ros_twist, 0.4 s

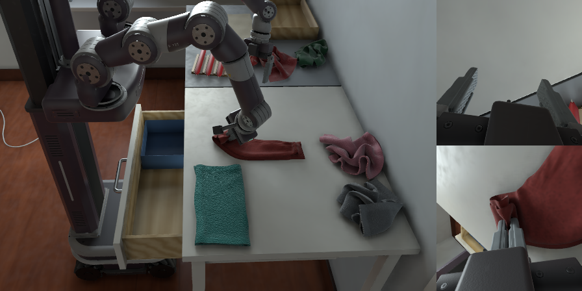R 433 -157 172, -21 55 -81, 44 -68 -58, 6. L 521 89 236, -15 -27 -95, -83 56 -3, 94. Base. Camera 320 -1126 1015, 5 74 -67, 100 -5 2

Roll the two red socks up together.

right_twist: {linear: {x: 0.020, y: -0.035, z: 0.022}, angular: {x: -0.51, y: -0.24, z: 0.02}}
right_gripper: {position: 0.021}
left_twist: {linear: {x: 0.000, y: 0.000, z: 0.000}, angular: {x: 0.00, y: 0.00, z: 0.00}}
left_gripper: {position: 0.094}
cmd_vel: {linear: {x: 0.000, y: 0.000}, angular: {z: 0.000}}
